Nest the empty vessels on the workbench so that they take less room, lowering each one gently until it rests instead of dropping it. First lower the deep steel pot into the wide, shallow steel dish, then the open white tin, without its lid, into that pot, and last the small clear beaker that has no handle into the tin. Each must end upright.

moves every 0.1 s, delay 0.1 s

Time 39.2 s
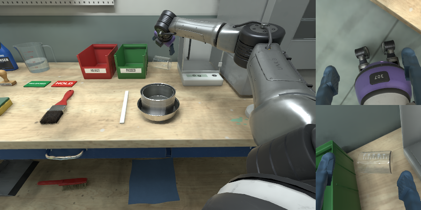C534 R508553458499555584576555465100e564528355 L430519300500600500570500572100e425479222

hold
hold
hold
hold
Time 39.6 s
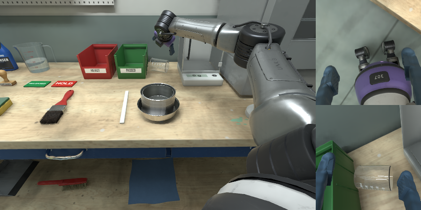C534 R508553458499554584576555465100e564528355 L430519300500600500570500572100e425479222

hold
hold
hold
hold
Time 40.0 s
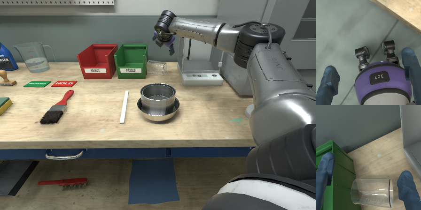C534 R508553458499554584576555465100e564528355 L430519300500600500570500572100e425479222

hold
hold
hold
hold
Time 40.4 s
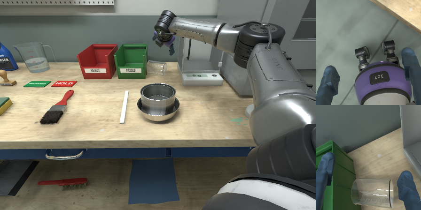C534 R508553458499554584576555465100e564528355 L430519300500600500570500572100e425479222

hold
hold
R500501499498502503500
R500503498496505506500
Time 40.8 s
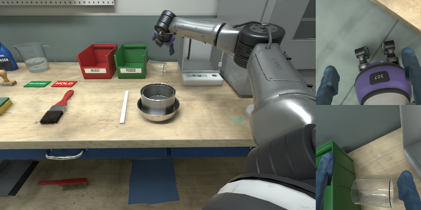C534 R508553458499555584575556465100e564528355 L430519300500600500570500572100e425479222

R500505497495507508500
R500506497494509510500
R501506496493510511500
R501507496493510512497
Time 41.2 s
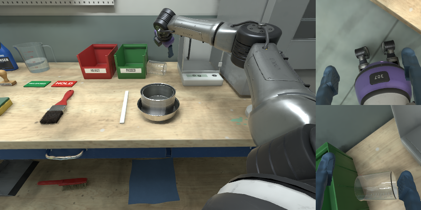C534 R508555457501562579562562451100e562528355 L430519300500600500570500572100e425479222

R501507496493510512500
R501507496493510511500
R500506496493510512500
R501506495493510512500
